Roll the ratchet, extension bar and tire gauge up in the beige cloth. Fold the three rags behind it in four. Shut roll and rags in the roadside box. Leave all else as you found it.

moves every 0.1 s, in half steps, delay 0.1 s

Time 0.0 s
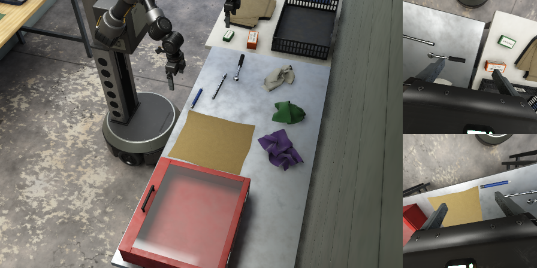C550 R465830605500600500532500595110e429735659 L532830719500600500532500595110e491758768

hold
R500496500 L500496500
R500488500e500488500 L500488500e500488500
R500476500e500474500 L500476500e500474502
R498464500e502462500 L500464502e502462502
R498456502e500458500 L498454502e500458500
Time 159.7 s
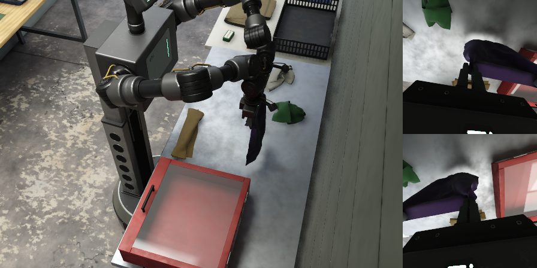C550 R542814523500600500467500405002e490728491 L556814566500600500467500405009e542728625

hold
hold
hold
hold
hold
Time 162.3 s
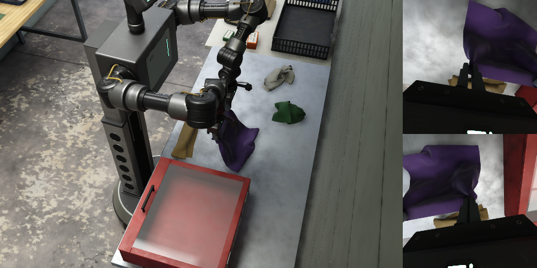C550 R507850535500600500467500406002e495751484 L522850578500600500467500405009e550751623

R448534516502500504500 L450534518502500504500
R452530516501500506500 L454530518503500506500
R461522513501500506500 L463522513503500506500
R471514509501500506500 L473514510501500506500
R486506505 L485506507
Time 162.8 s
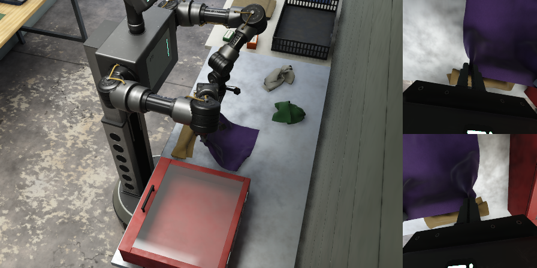C550 R495859540497600501467500405002e498759486 L510859582496600501468500405009e550759619

hold
hold
L500500500
hold
R506490497 L506490499
R525460490498500498500 L527460492500500498500e497454510
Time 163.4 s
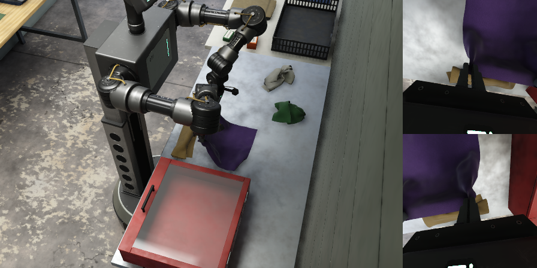C550 R493859540495600502467500405002e498760486 L508859583495600501468499405009e550761619

R548426484498500496500 L547426486501500494500
R566400478497500494500e473406488 L566400478499500492500
R573388474497500494500e465402489 L572388476499500494500
R568382476e461406491 L570382478498500496500
R556386481e462418495 L558386483
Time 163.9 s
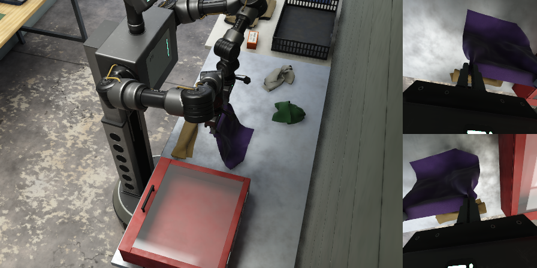C550 R508837535500600500468500405002e493742483 L523837578499600500468500405009e548742626

R541398486e468430501 L541398488
R525418490 L525416492
R510438495 L510440495
R525458492498500498500 L525460492500500498500
R589478472499500494500 L589478470499500494500
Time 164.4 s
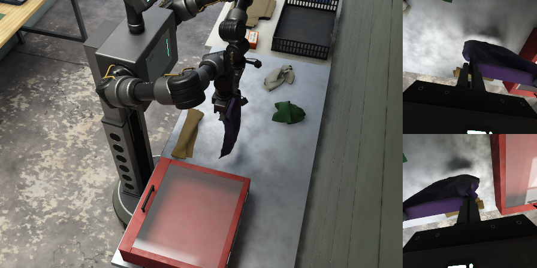C550 R516814532500600500468500405002e484726483 L531814575500600499468499405009e543725633

R651490451497500490500e525506536 L651490451497500490500e495502465
R678498439495502488500e535512553 L678496441497500486500
R637508452495500488500 L638506456497500488500
R504536496496500496500 L504536498500500496500
R382574538500500504500 L380576540502500504500
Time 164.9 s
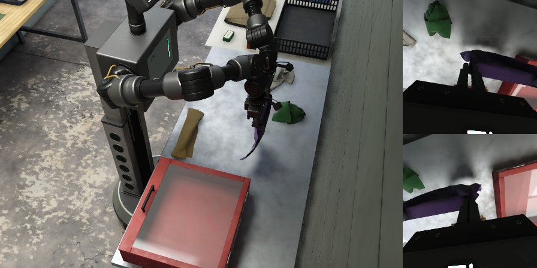C550 R549814521507600498467500405002e490727492 L564814564507600498468500405009e541726624

R330652555503500508500e511586445 L332654558503502508500e544588520
R339716552505500510500e539640469 L343716554503500510500e546642484
R384692538505500510500e537632491 L384690538503500510500e531632469
R423622525 L421620525
R440562521 L438562521
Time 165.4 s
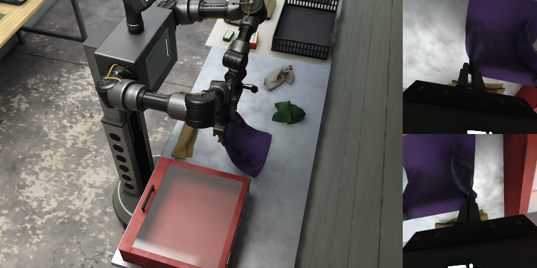C550 R514853533500600500468500405002e495751484 L529853576500600500467500405009e550751624

R438530521 L440532521
R444516519 L446516519
R455512514 L454512516
R463512511500500504500 L465512513500500502500
R467510511 L467510511502500504500
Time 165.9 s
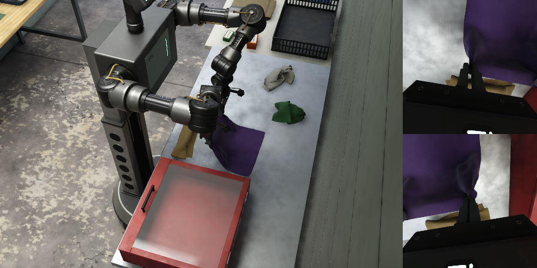C550 R500861538500600500468500405002e498759485 L515861581500600500467500406009e550759620

R467508511501500506500 L465506513503500506500
R469504509503500508500 L469504511503500508500
R479500506 L481502506
L494500503
hold
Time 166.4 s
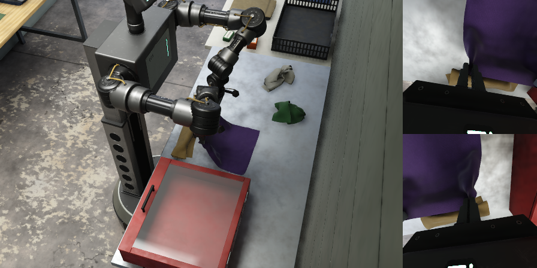C550 R494862540495600502468500405002e498762486 L508862583495600501467500405009e550762618

L502500500
hold
hold
hold
hold
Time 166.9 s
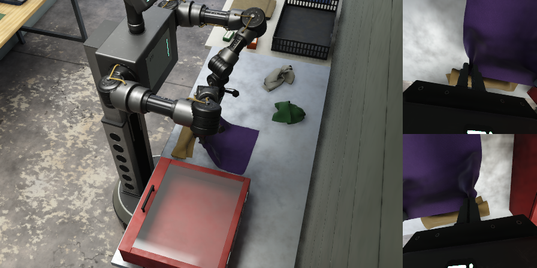C550 R494862540495600502468500405002e498762486 L509862583495600502467500405009e550762618

hold
R525468490498502496500 L525466492499500494500e498458504
R550432482497502492500 L552430484497500490500
R573406474497500492500e477410490 L572406476
R583400471e471410489 L583400473
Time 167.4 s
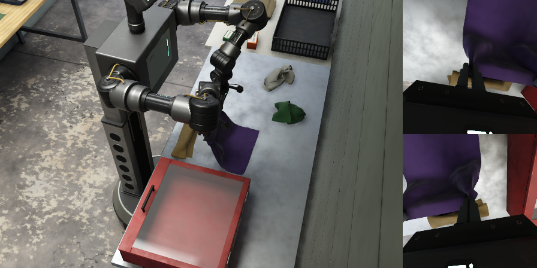C550 R501853538499600501467501406002e497755485 L516853580499600500467500405009e549754620

R595392468 L595394470
R597394468 L599396469
R593398468 L593400468
R581406471 L581406473
R560420479 L560418479500500498500e476446498
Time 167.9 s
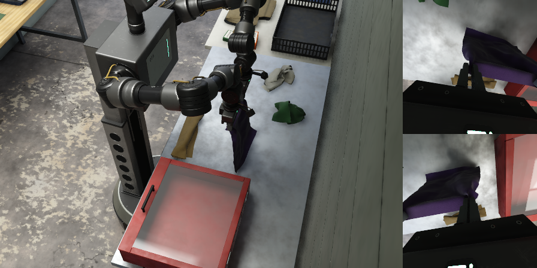C550 R525825529499600501467501405002e490735483 L540826572499600500467499405009e546735629

R539438487 L539436487
R521456492 L523456494
R498474500 L498474502
R434486522500500504500e479480486 L432486522502500502500
R366492544501500508500e470480471 L366492544503500506500
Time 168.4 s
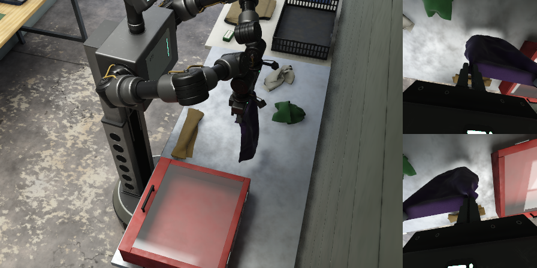C550 R531813527500600501467500406002e487726487 L545813570499600500468500405009e542726629

R328490557503500510500e471482469 L330492557503500510500
R345496551503500512500e484492480 L347496553505500510500
R473532508501500506500e510522495 L473530510502500504500
R610582463500500496500e541562508 L610580463498500496500e526560476
R676668443499502492500e571622516 L676668441497500494500e542618454
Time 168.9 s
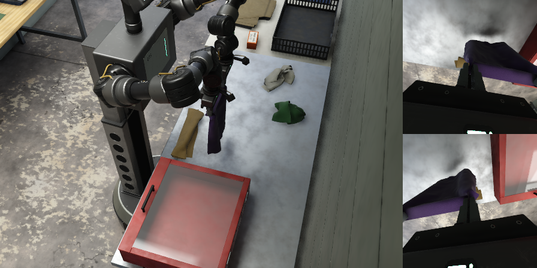C550 R505815536495600502468500405002e483724482 L520815578496600501467500405009e542725633

R670730443497502490500e580662527 L670732445499500494500e543662440
R622698455495500488500 L626700463497500490500e527642446
R579616471495500486500 L581616475495500486500
R548550482495500488500 L550550484495500488500
R535528487497500490500 L537528489497500490500
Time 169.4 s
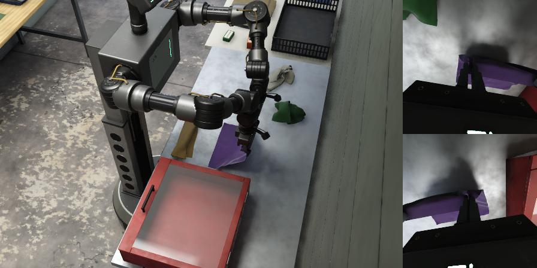C550 R540857524501600500467500406002e498755488 L555857567501600500467500405009e550754621

R541518488497500492500 L541518488497500492500
R545518486497500494500 L545518486499500494500
R546516484498500496500 L545518486498500496500
R535510487498500496500 L537510489498500496500
R523504492 L523502492498500496500
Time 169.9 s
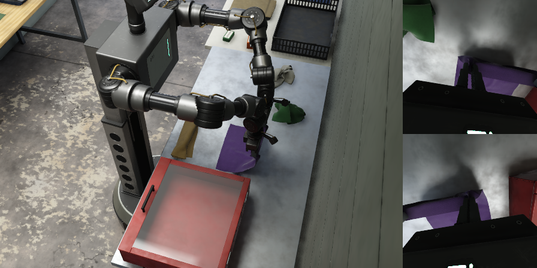C550 R551862520507600498467500405002e501761492 L565862563506600498467500405009e549760617

R514500495 L514500495
R508500497
hold
hold
L502500500
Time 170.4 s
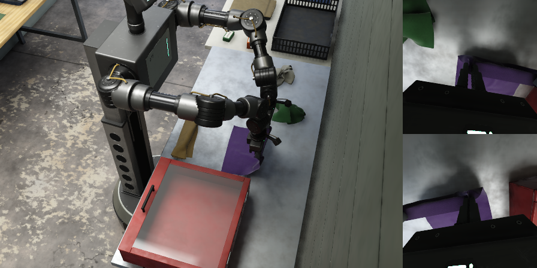C550 R554862519508600497468500405002e502762494 L568862562508600497467500405009e549762616

hold
R496498500 L496500502500500498500
R490500499498498496500 L488500503500498496500
R482502500499498494500 L478500502499496494500
R468502501497496490500 L464500503497496490500
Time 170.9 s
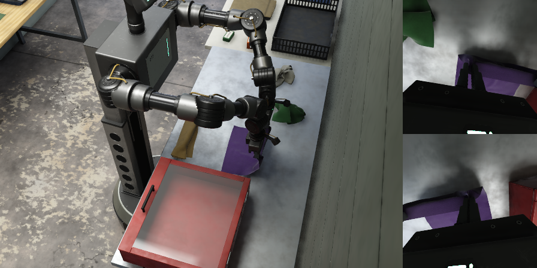C550 R552862519510599497468500405002e501762493 L567862563509599497468500405009e549761616

R458502502495494488500 L451502506497494488500
R455502504495494488500 L447502509497494488500
R457504506497494488500 L449504510497494488500
R459510504497496488500 L455512506497498488500
R462516503497498490500e493502487 L457518506497500488500e495506484
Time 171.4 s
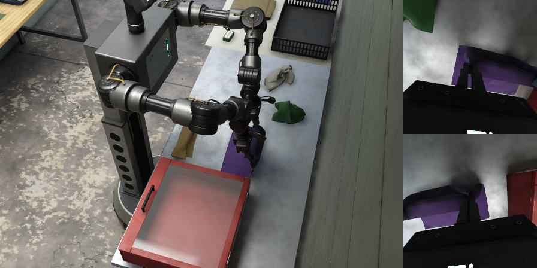C550 R542863521521598494473500404002e498760485 L555863564521598494473500404009e550761618

R464522503497500490500 L459522506497500490500e494512479
R465524505497500490500 L463524507497500490500e494518479
R465528507497500490500 L463528509499500490500e492524475
R467528507497500490500 L465526507499500490500e491524471
R469524505497500492500 L469524507499500492500e492522475
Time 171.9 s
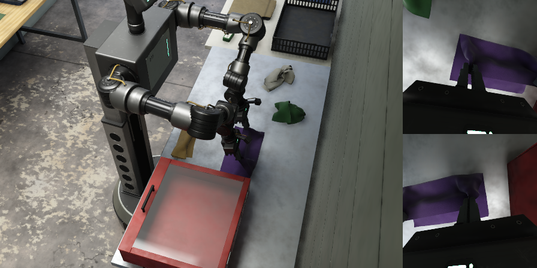C550 R533869522530595492473500404002e496764482 L544869566530595491473500404009e548765613

R473522506497500494500 L471522509499500492500e492522477
R477520508499500494500e502530498 L475520510499500494500e494518481
R477520508499500494500e495544490 L475520510499500494500
R477520506499500494500e497538494 L477520508499500494500
R477520506499502494500e501528508 L477522508499500494500
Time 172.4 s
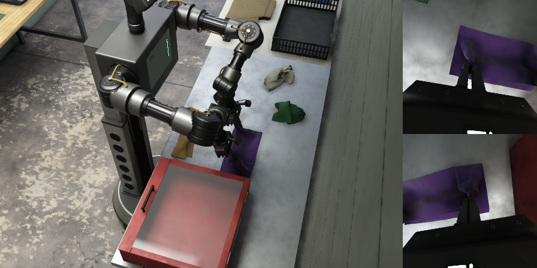C550 R526875524536593490474500404002e496771482 L537875568536593490473500404009e546770608

R479520506497502494500e505528510 L479520506499500494500
R481520506497500494500e503528510 L481520508499500494500
R483520507e503522508 L485518507
R488516503e501514506 L490514503
R492512501e502508504 L494512503
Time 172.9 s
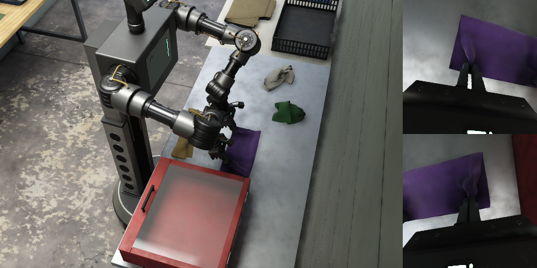C550 R521880526541591489473500404002e497779484 L533880570540591488473499404009e543776603

R496508502 L494510503
hold
hold
hold
hold
R500502498e497508494 L500502500
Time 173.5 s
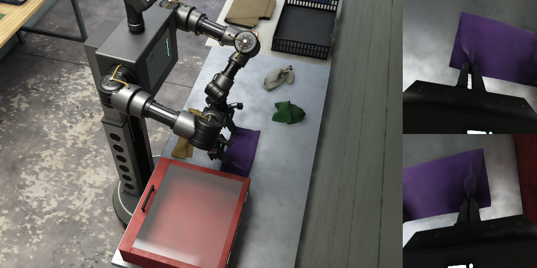C550 R520882526541591489473500404002e497780484 L532882570540591488473500404009e542778602

R500506498e493518489 L500506500
R500508500e491524487 L500508500
R500508500e493520491 L502508500
R500508500 L502506500
R500504498500500500510 L500504502
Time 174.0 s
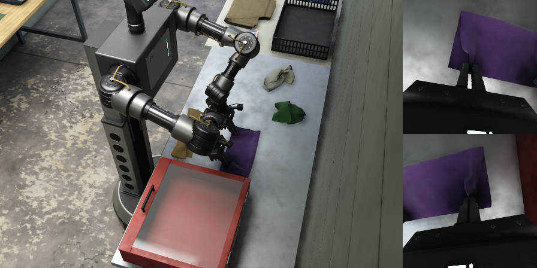C550 R520884526540591489473500404002e495784482 L532884570540591488473500404009e542779603

R498502496500500500506 L500502504
R497500494500500500507 L501502508500500500507
R497500494 L501502508
R499500492500500500517 L501502510502500500515
R499500492 L501500508
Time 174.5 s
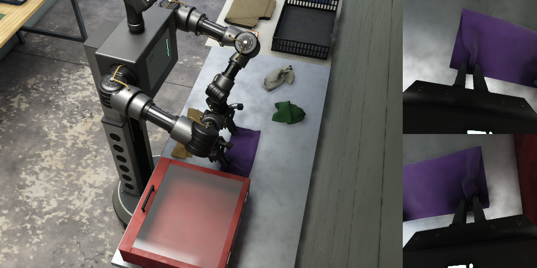C550 R520884525540591489473500404022e494785481 L532884571540591488473500404022e543780604

R497500492500500500508 L503500508500500500508
R497500492 L503500508
R499500492500500500508 L501500508500500500508e507510515
R499500492 L501500508e503512512
R497500492 L501500508
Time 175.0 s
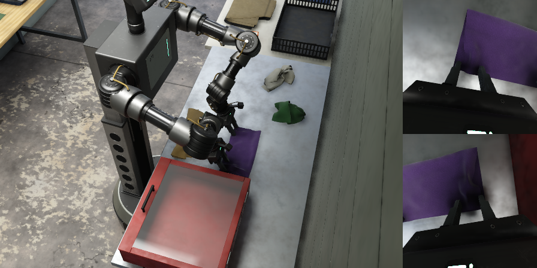C550 R519884522541591489473500404040e493784479 L533884573540591489473500404040e544780606

R499496494 L503496506
R498490498500500502500 L502490502502500502500
R500482500500500504500 L500482502502500504500
R500478502502500504500 L498478502502500504500
R498478502502500504500 L500478504502500504500
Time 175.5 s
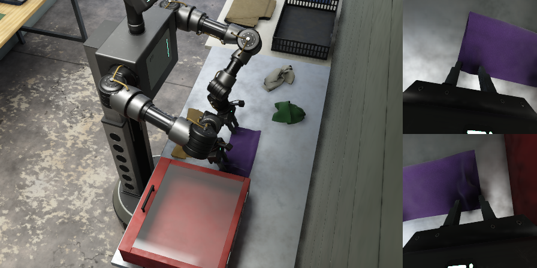C550 R519881521539591489473500404040e493783477 L533881574539592489473500404040e545779608

R498480500502500504500 L500480502500500504500
R500484500502500504500 L500486502500500504500
R500490500 L500490502
R500496500500500502500 L500494500
R500498500
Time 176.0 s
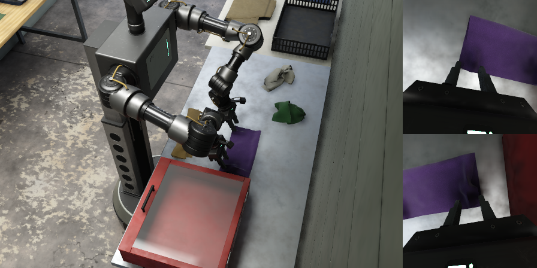C550 R519877522536593490473500404040e493778476 L533877575536593489473500404040e547775610

hold
hold
R504492502502500504500 L505490508
R509484507501502510500 L514480519
R519480516503502512500 L524470528
R526484526505500514500 L533466535
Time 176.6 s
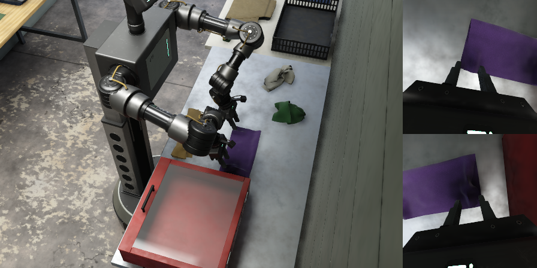C550 R520876522533594491473500404040e493776477 L534875576536593489473500404040e548773612

R531492531504500518500 L539466540502502502500
R533500537504502520500 L541468538
R535504541504502518500 L541470536500504502500
R534506545505500514500 L543470534500504502497
R532506545505500514500 L545472534502504502500e510470571
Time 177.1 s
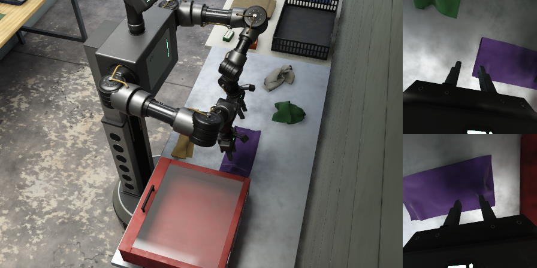C550 R528874530517598494472500404040e498774485 L544867586535593489471500404040e553764628

R530508543505500514500 L545474534502504502500e506472567
R531510541505500516500 L544476530500504502500e503474562
R527514540506500519500 L542478528500502502500
R517518530505500512500 L532484521500502502500
R507524515 L523490514
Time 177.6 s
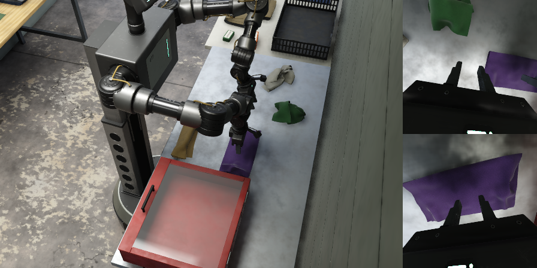C550 R536877542502600499472500404040e504777499 L556860594533594489468500405037e554757645

R501526506500500502500 L509494507
R500526502
R500522500
R500518502
R500514502
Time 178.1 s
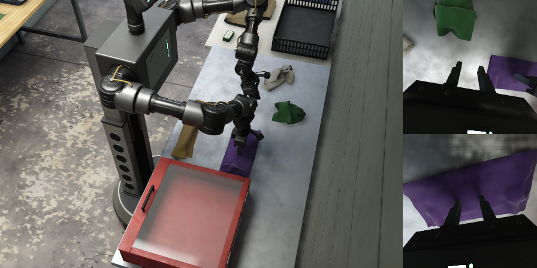C550 R537883544499600500472500404040e504782504 L559858596532594489467500405037e554756650

R500510500e500498504
Re502498504
R500504500
R500504500
hold
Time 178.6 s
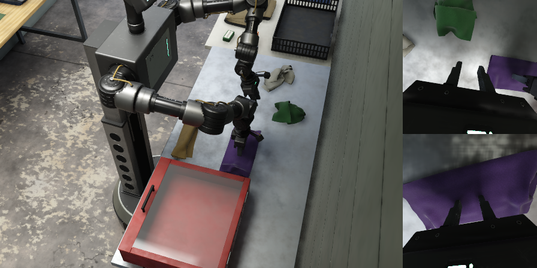C550 R537885544499600500472500404040e504783505 L559858596532594489468500405037e554756650

hold
R500504500500500500494 L506500503
R500504500500500500490 L508500503
L510500505
R500504500500500500494 L510500505
L510500505
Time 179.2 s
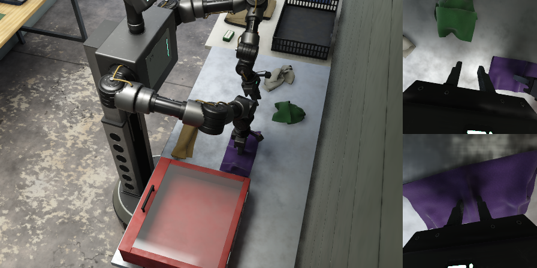C550 R537885544500600500472500404030e504783505 L560858597532594489468500405037e554756651

R500504498500500500495 L510500503
L510500503
R498504498500502500495 L510500505
L510500505
R500504500500500500495 L510500505
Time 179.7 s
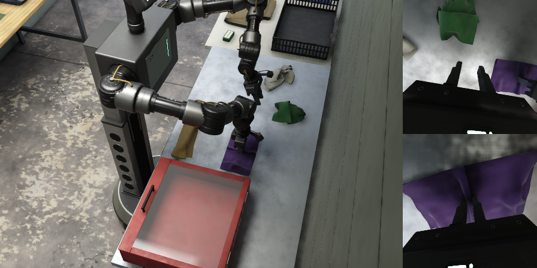C550 R537885544500600500471500404015e504783504 L562858598532594489468500405037e554756653

L510500503
R498504500500500500497 L510500503
L510502505
R500504498500500500495 L510502505
R500504500500500500495 L510500505
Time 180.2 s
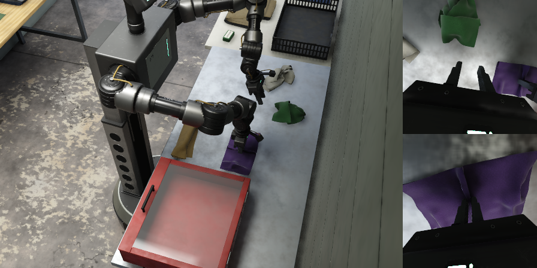C550 R537885544500600500471500404009e504783504 L565858599532594489467500405037e554757655

L510500505
hold
L502500500
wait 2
R498498500
R498492500
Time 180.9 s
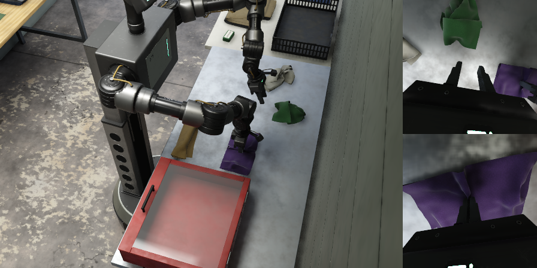C550 R537885544500600500471500404003e504783504 L566859600532594489468500405037e554757656

R500482498
R500474498
R500472500
R500472502 L500500500
R500474500
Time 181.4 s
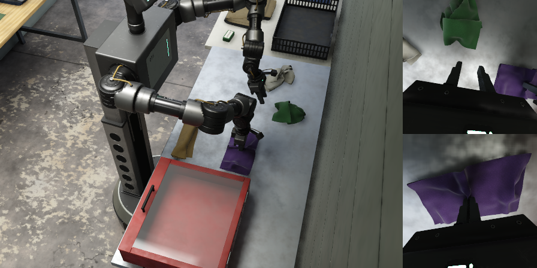C550 R537881544500600500471500404003e504780503 L567858600532594489468500405037e554757656

R500476500
R500482498500500502500
R500486500
hold
hold
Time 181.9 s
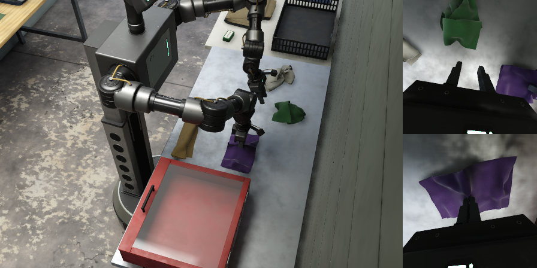C550 R537875544500600500471500404003e505776502 L567859600532594489468500405037e554757656

hold
R498486500500498500500
R500472498500496500500
R500456498500496500500
R500448498500494500500
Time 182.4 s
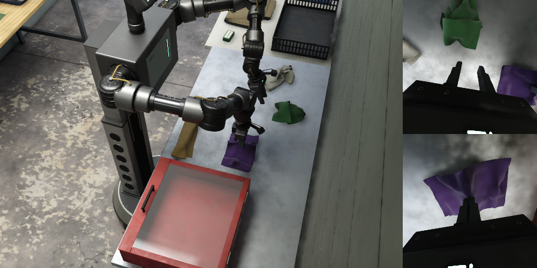C550 R537872544500600500473500404003e505774502 L567859600532594489468500405037e554757656

R500442498500492500500
R503444494500492500500
R503448492500488500500
R501456492498484500500e496456498
R501470492496476498500
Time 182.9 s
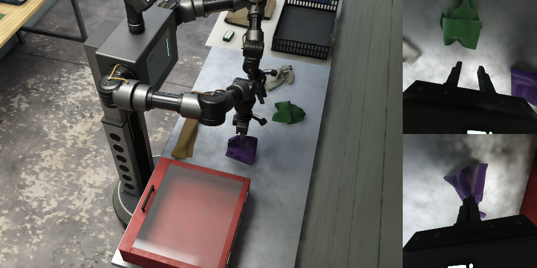C550 R538858543500600500480500402003e504764499 L567859600532594489468500405037e554757656

R501484492494470497500
R501490490492468495500
R501490490492466495500
R499492488492466495500
R499492486492466495500
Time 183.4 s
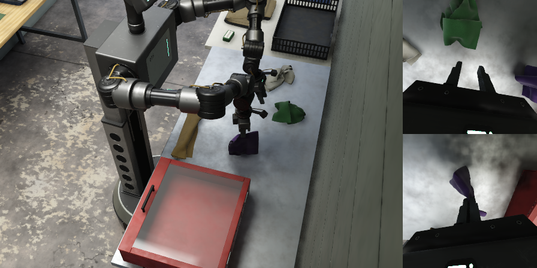C550 R538853541504600495506495400003e503757500 L567859600532594489468500405037e554757656

R499490484492466495500
R500490482492466495500
R500492480492468495500
R498492480492468495500
R498492480492468495500
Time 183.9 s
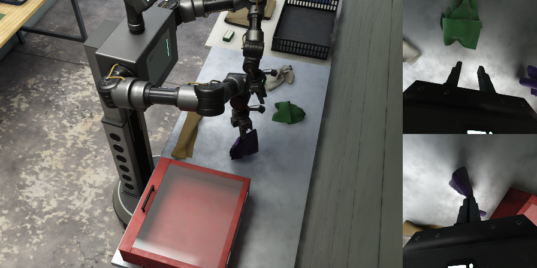C550 R538850536510599490536487407003e502752498 L567859600532594489468500405037e554757656

R498492478492466495500
R498492478492466495500
R496492476492466495500
R498494476492466495500
R498494474492468495500
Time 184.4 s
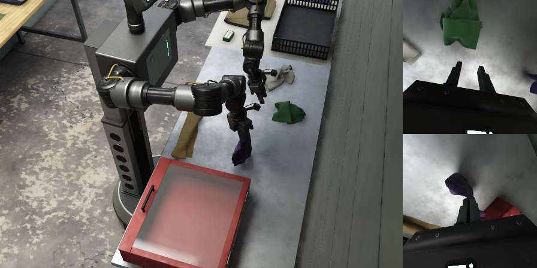C550 R537848531518598487561479424003e500748494 L567859600532594489468500405037e554757656

R496494476492468495500
R496494476492468495500e488484481
R496496474492466495500e486484479
R496496472492466495500
R496496472492468495500
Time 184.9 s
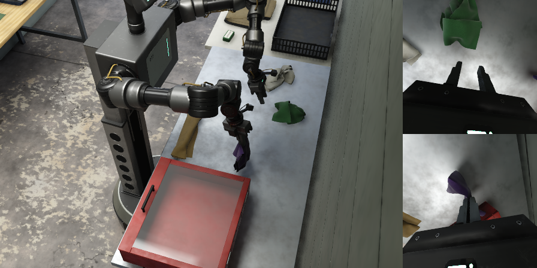C550 R536847524526596487580471447003e496745489 L567859600532594489468500405037e554757656

R498496476494472495500
R498498482494478497500
R499498490496486498500
R498500496498492500500
hold
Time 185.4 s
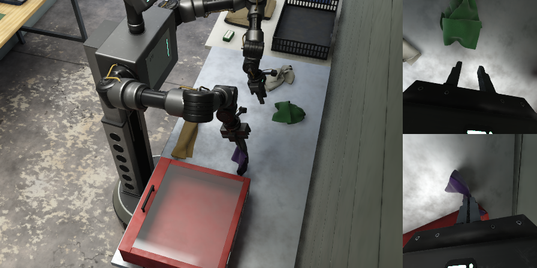C550 R536847518532594489589466468003e493743483 L567859600532594489468500405037e554757656

R500500500
hold
hold
hold
hold
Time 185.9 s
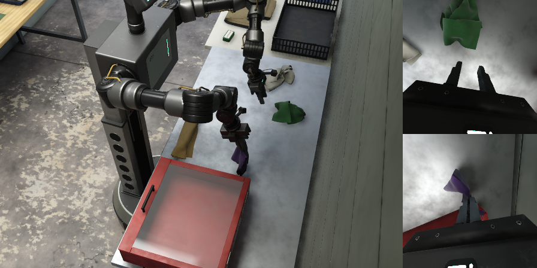C550 R536847518532594489589466469003e492743482 L567859600532594489468500405037e554757656

hold
hold
R572502476499500492500
R622518459495500484500
R529588487492500479500e523572510
